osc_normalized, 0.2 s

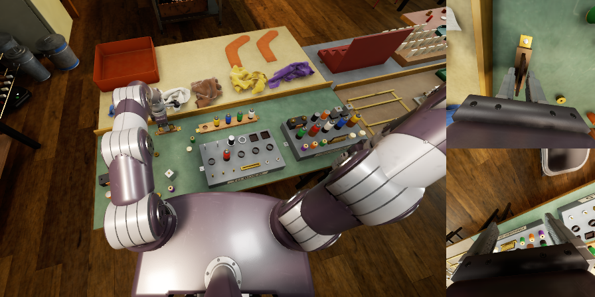R 263 -454 238, 1 -1 -100, 0 100 -1, 94. L 567 299 45, 0 1 -100, -97 -26 0, 25. Base. Head 0 62. Camera 7 -1 859, 47 0 -88, 0 -100 0

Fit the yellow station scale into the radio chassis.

[0.000, 0.000, 0.000, 0.000, 0.000, 0.000, -1.00, 0.000, 0.003, 0.001, 0.001, -0.012, 0.000, 1.00, 0.000, 0.000, 0.000, 0.000, 0.000]
